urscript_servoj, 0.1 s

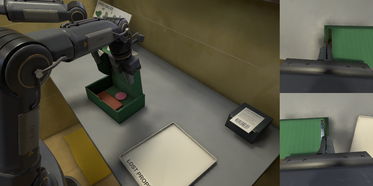R joints -37 26 -23 82 -14 67 17, 523 -123 186, 23 0 -97, 4 -100 1, 2. L joints -29 28 -7 79 -21 69 23, 528 97 186, 23 -1 -97, -7 -100 -1, 2. Torso joints 413. Base. Camera 131 -570 623, 54 54 -65, 70 -71 -1
servoj([-0.6478, 0.4581, -0.3948, 1.4226, -0.2414, 1.1764, 0.3021]) # right
rq_move(251) # right
servoj([-0.4990, 0.4836, -0.1190, 1.3820, -0.3663, 1.2110, 0.4018]) # left
rq_move(251) # left
set_torso([0.413])
set_base([0.000, 0.000, 0.0000])

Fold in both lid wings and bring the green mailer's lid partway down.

servoj([-0.7633, 0.3782, -0.4527, 1.6165, -0.3509, 0.9786, 0.5384]) # right
rq_move(254) # right
servoj([-0.5907, 0.4049, -0.1689, 1.5776, -0.4650, 1.0183, 0.6398]) # left
rq_move(254) # left
